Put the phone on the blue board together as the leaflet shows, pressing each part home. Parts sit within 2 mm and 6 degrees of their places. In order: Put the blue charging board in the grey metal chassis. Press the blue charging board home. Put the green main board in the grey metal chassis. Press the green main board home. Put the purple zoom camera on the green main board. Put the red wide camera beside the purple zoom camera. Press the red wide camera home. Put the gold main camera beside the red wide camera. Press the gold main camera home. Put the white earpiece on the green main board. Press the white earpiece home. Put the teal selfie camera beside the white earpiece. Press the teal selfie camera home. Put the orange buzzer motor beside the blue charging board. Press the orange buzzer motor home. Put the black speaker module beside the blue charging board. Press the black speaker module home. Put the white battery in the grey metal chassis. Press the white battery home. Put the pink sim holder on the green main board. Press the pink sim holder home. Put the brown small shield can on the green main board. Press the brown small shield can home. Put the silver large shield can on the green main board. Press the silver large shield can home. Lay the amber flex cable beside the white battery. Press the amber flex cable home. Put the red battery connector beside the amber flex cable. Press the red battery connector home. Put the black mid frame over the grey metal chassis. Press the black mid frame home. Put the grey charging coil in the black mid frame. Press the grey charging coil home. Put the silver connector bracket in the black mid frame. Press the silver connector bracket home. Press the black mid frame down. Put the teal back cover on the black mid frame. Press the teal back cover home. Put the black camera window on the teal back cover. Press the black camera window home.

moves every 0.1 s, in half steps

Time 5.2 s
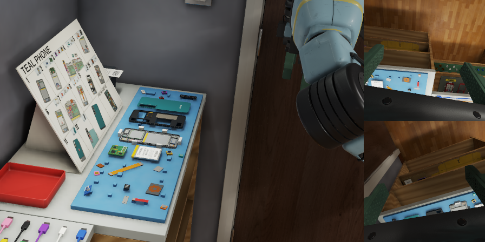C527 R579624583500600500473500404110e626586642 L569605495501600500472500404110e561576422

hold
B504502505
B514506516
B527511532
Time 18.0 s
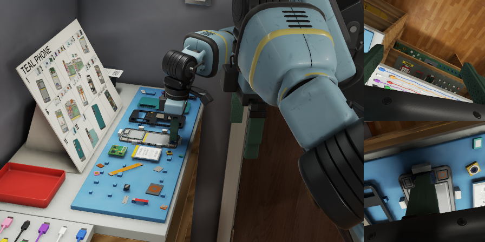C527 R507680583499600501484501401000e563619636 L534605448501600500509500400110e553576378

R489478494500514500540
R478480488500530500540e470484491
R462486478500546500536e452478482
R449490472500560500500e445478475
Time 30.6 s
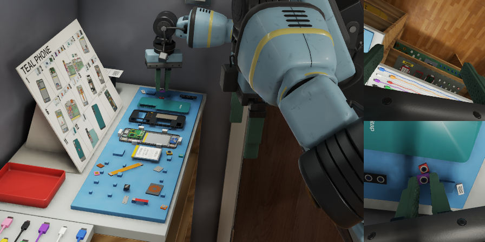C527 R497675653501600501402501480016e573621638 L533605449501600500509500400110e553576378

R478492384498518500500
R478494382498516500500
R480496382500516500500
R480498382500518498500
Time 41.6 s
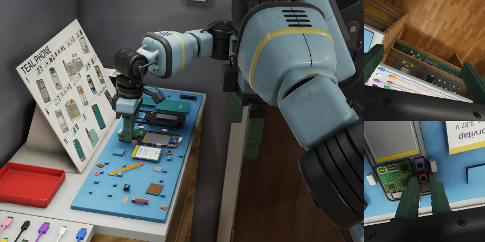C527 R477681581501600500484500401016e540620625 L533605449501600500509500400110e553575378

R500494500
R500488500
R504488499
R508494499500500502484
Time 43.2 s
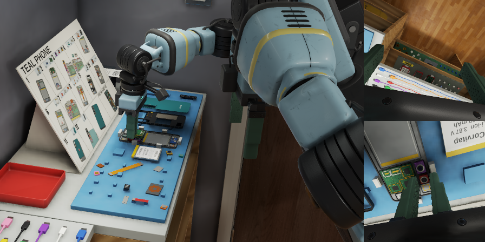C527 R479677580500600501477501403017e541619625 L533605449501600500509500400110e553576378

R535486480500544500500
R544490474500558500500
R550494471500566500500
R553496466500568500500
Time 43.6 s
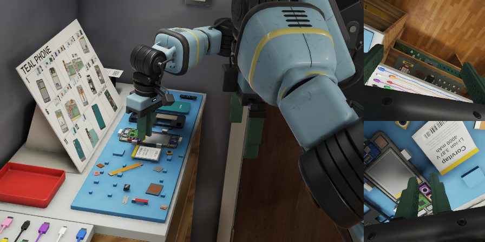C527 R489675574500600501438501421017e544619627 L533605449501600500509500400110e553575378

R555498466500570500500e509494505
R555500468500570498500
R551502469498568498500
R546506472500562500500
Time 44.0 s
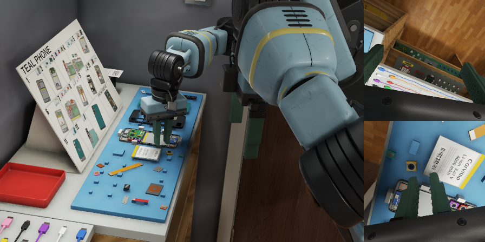C527 R500675567500600501408501461017e546618628 L533605449501600500509500400110e554575378

R535508478500548500500
R526512483500532498500
R513512492500518498500
R504510497
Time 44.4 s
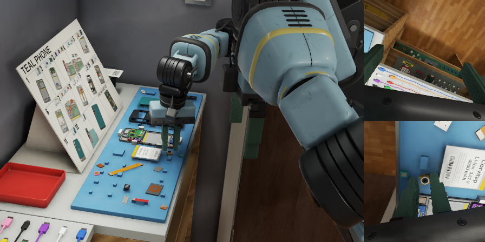C527 R505678564501600501402501481017e546619628 L533605449501600500509500400110e554575378

hold
hold
hold
R500504500
R500508500500498500500
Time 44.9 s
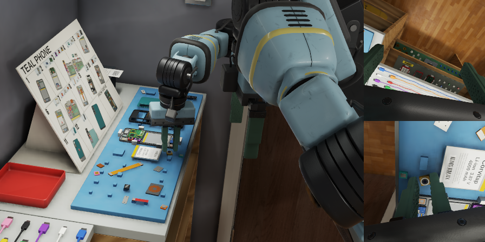C527 R505678564501600501402501481017e546620628 L533605449501600500509500400110e554575378

R502514500
R502516500
R500512500
hold
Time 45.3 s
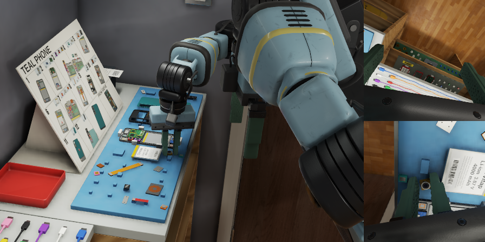C527 R505681564501600501402501480017e546621628 L533605449501600500509500400110e554575378

R500502500
hold
hold
hold
R500500500500500500495
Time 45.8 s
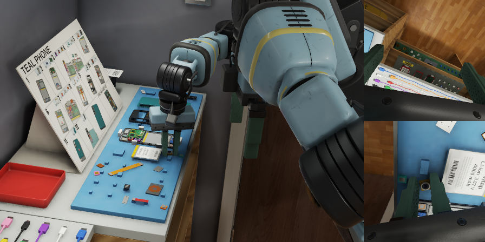C527 R505681564501600501402501480016e546621628 L533605449501600500509500400110e554575378

hold
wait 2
R500492500
R500480500
R493474505500494500500
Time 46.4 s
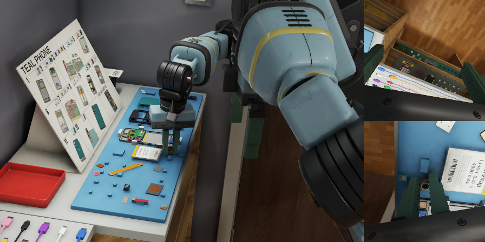C527 R505679564501600501402501480014e546620628 L533605449501600500509500400110e554575378

R484480511500480500500
R469486518500464500500e500490502
R455490524500450500500e496490499
R446492530500438500500e496494499
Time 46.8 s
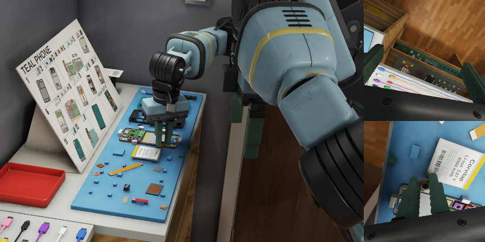C527 R499676568501600501410501457014e545618628 L533605449501600500509500400110e553576378

R443494534500432500500e493498497
R439496535500430502500e488498492
R439498535500430502500e484500489
R441498533500432500500e486498492
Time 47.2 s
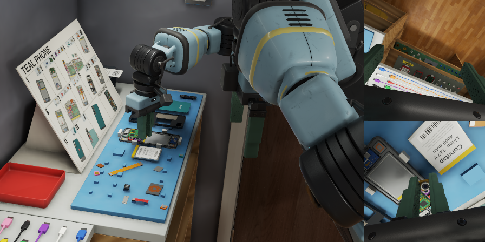C527 R486675575500600501442501418014e543618627 L534605449501600500509500400110e554575378

R446502530500436500500e484500491
R456504526500446502500
R467506520500458502500
R480510512502474500500
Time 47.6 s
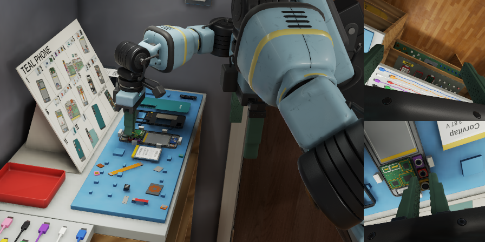C527 R477676581500600500479500402014e540618625 L533605449501600500509500400110e553576379

R490512504
R498510500500498500500
R500506500
hold
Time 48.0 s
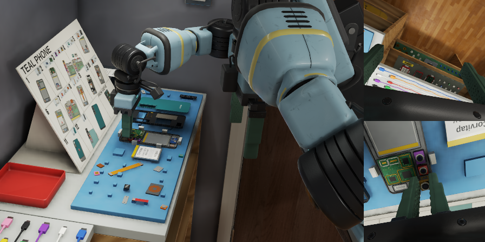C527 R475678581500600501484501401014e539619624 L533605449501600500509500400110e553576379

R500502500
hold
hold
hold
R500504502
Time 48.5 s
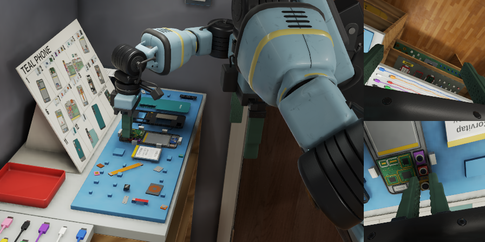C527 R475678581500600501484501401014e539619624 L533605449501600500509500400110e553576379

R500508502
R500510500
R500510500
R500508500
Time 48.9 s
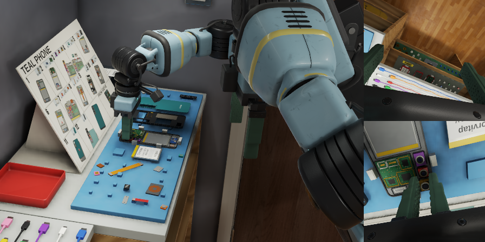C527 R475680581500600501484501401014e539620624 L533605449501600500509500400110e553576379

R500506500
R500504500
hold
hold
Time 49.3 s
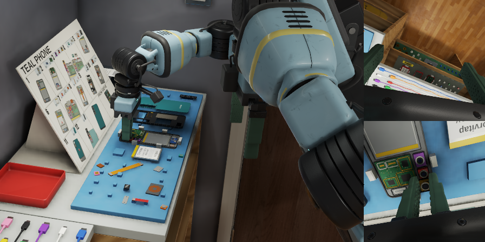C527 R475680581500600501483501401014e539620624 L534605449501600500509500400110e553576379

R500500500
R500498500
R500496500500500498500
hold
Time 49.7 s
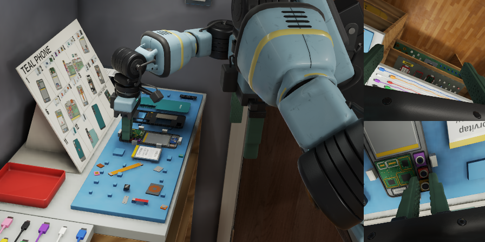C527 R475680581501600501483501401014e539620624 L533605449501600500509500400110e553576379

R500500500
hold
R500504500
R500506500
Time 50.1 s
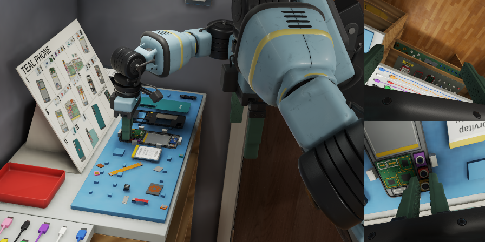C527 R475680581501600500483501401014e539620624 L533605449501600500509500400110e553576379

hold
hold
R500504500502500500504
hold
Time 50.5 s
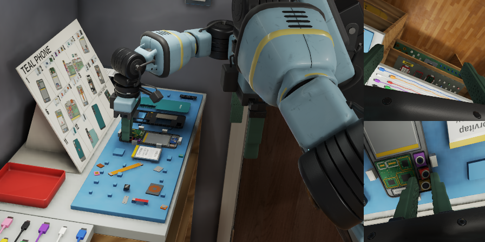C527 R475680581501600501484501401018e539620624 L534605449501600500509500400110e553576379

hold
R500496500
R500488500
R494488501
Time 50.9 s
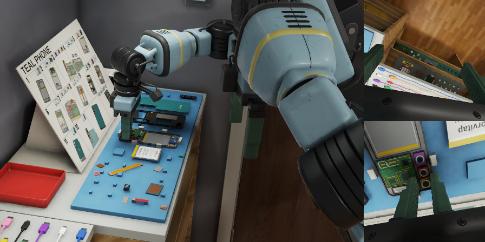C527 R475679581501600501483501401018e539620624 L533605449501600500509500400110e553576379

R488494502498500502500
R488498502
hold
hold
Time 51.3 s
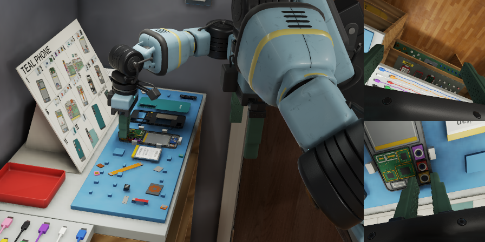C527 R474678582500600500483500401018e538619623 L533605449501600500509500400110e553576379

R500500500500500500482
hold
hold
R500502500
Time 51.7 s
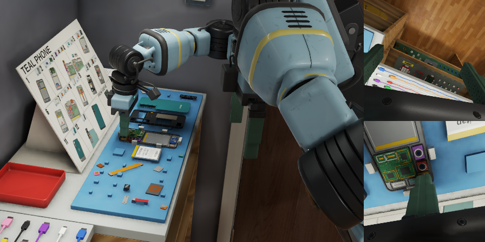C527 R474678582500600500483500401000e538619623 L533605449501600500509500400110e553576379

hold
R500506500
R500510500
R500512500
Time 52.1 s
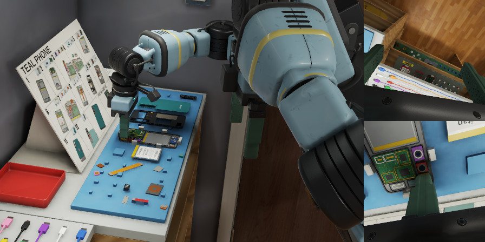C527 R474680582500600500483500401000e538620623 L533605449501600500509500400110e553576379

R500510500
hold
hold
R502498500
R501486504500502500528
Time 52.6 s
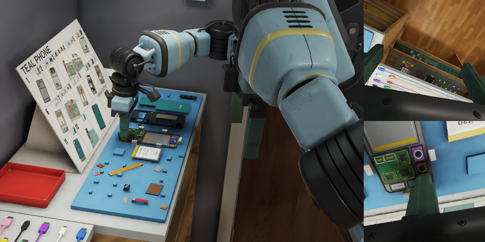C527 R474680582500600501484501401000e538620623 L534605449501600500509500400110e553576379

R501478518500516500500
R504480534500532500500
R505486554500552500500e530490519
R506490572500568500500
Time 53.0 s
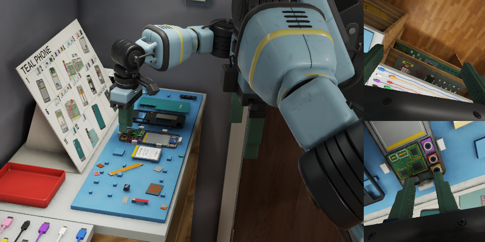C527 R474676589500600501462501408028e542619626 L534605448501600500509500400110e553576378

R506492582500576500500
R507496586500580500500
R507494586500582500500
R507494586500584500500
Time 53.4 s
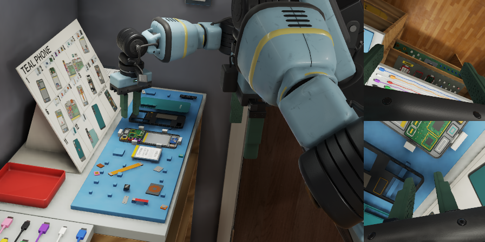C527 R476674607500600500417500445028e549619630 L533605449501600500509500400110e553575378

R507496588500584500500
R507498588500582500500
R507500586500582500500
R507500586502582500500
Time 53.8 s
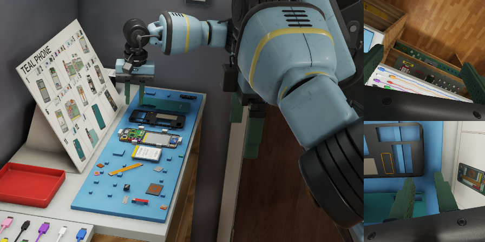C527 R478674626501600500400501504028e554620633 L533605449501600500509500400110e554575378

R507502588502582500500
R507502586500582500500e503494504
R507504586500582500500
R505504586500582500500
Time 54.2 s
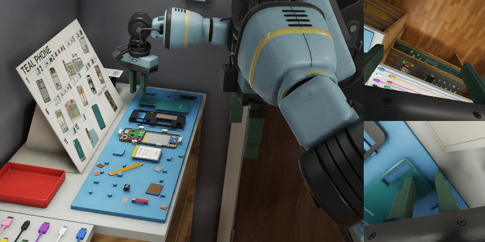C527 R480674644501600499421501561028e555619633 L533605449501600500509500400110e554575378

R506506582502578500500
R505506574502570500500
R504512558500554500500
R503516540500538500500
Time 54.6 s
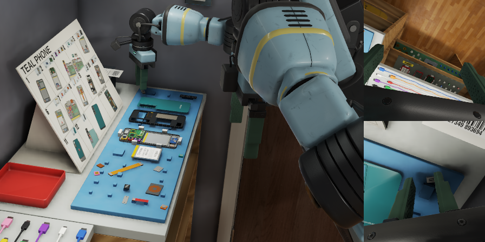C527 R481676660501600499462502592028e552620632 L533605449501600500509500400110e554575378

R501514520502520500500
R501510506
hold
hold
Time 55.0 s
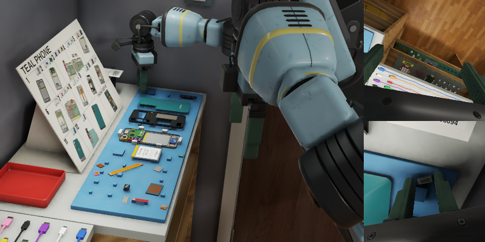C527 R481678663501600499470501595028e551620631 L533605449501600500509500400110e553575378

hold
R500504500
R500508500
R502514500
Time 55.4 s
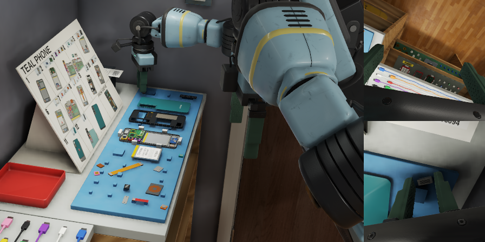C527 R481679663501600499470501595028e551621631 L533605449501600500509500400110e553575378

R500516500
R500512500
R500506500
hold
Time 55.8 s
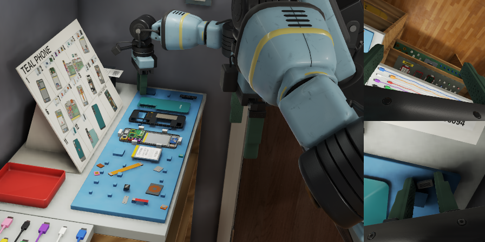C527 R482682663501600499470501595028e551621631 L533605449501600500509500400110e553575378

hold
hold
R500500500500498500490
hold
hold
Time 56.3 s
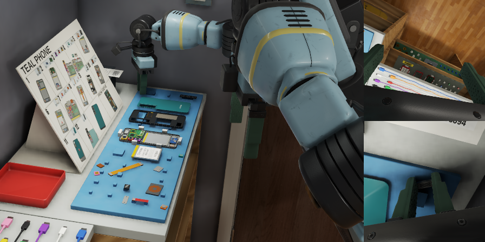C527 R482682663501600499469501595021e551621631 L533605449501600500509500400110e553575378

hold
R500492500
R500480500
R499474492500492502500
R498478478500478500500
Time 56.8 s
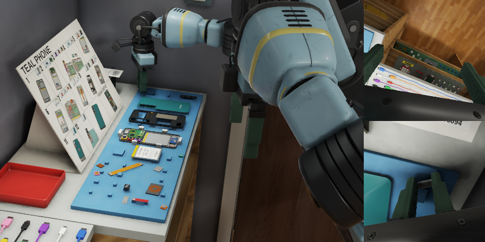C527 R481678662501600500467501594021e552621632 L533605449501600500509500400110e553575378

R497484460500458500500
R496490444500440500500
R497492434500428500500
R495494426500420498500
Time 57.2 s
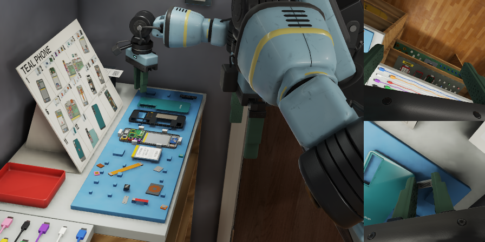C527 R481675651501600500432500573021e555620633 L533605449501600500509500400110e553575378

R495496424498418498500
R495496424498418500500e502492502 Le502500500
R495496424498418500500
R495496424500418500500
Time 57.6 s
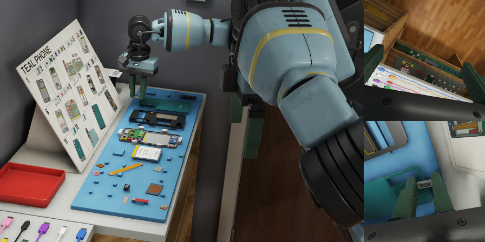C527 R479674635501600500402501520021e556619633 L533605449501600500509500400110e554575378

R495498424500418500500
R495498424500418500500
R495500424500418500500
R495500424500416500500
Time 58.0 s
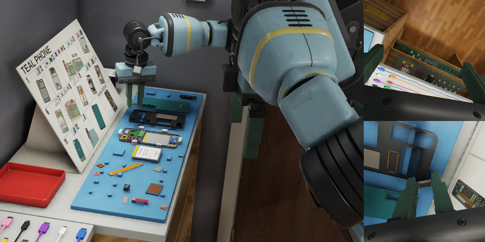C527 R478674618500600501408500460021e554619632 L533605449501600500509500400110e554575378

R495502424500416498500
R495502424500418498500e476492488
R495504426500422500500
R494504432500426500500
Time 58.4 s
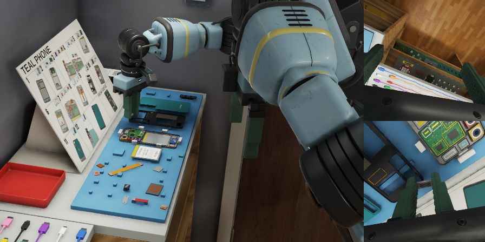C527 R477674602500600501448501414021e548618630 L533605449501600500509500400110e554575378

R496508444500436498500
R497510458498452500500
R498512474498472500500
R500512488500488500500
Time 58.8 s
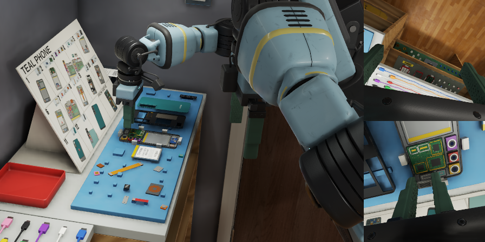C527 R476677592500600501483501402021e544619628 L533605449501600500509500400110e554575378

R500508498
R500506502
hold
hold
